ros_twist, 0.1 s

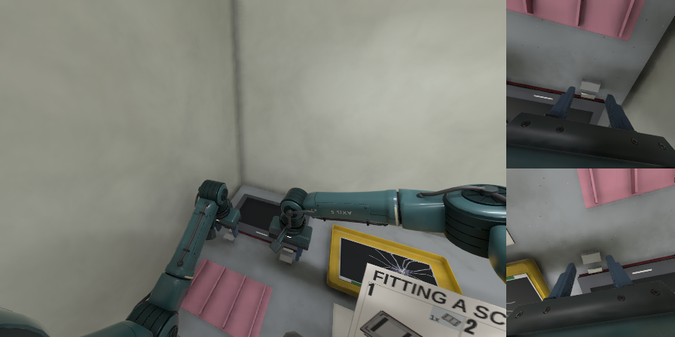R 469 -25 56, 0 0 -100, 21 98 0, 56. L 514 182 56, 19 -5 -98, 22 98 0, 56. Base. Camera 117 16 589, 82 15 -55, 18 -98 0

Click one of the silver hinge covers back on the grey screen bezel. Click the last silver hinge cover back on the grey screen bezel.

right_twist: {linear: {x: -0.007, y: -0.001, z: 0.000}, angular: {x: 0.00, y: 0.00, z: 0.00}}
right_gripper: {position: 0.056}
left_twist: {linear: {x: -0.008, y: 0.000, z: -0.001}, angular: {x: 0.00, y: 0.00, z: 0.00}}
left_gripper: {position: 0.056}
cmd_vel: {linear: {x: 0.000, y: 0.000}, angular: {z: 0.00}}
